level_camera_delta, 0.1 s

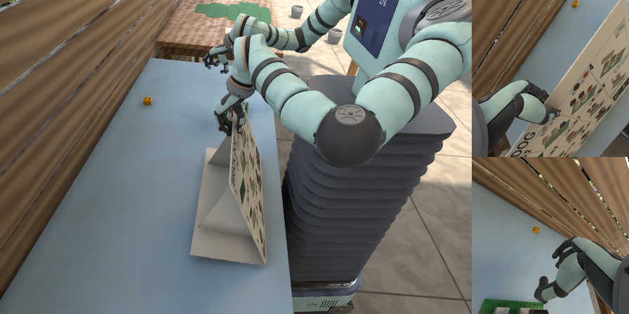R -31 505 1069, 0 100 0, -86 0 51, 26, tips 13 13 90, 13 66 91, 5 37 62. L 42 451 634, 41 91 -7, 90 -42 -15, 0, tips 13 -36 103, 18 -46 105, 2 -45 104. Base. Camera 1448, 6 65 76, 100 -9 0

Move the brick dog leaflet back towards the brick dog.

R500500500500500500499t500499500i500499500m500500500 L489509503499500494500t501476487i498515492m502506497 B500500500
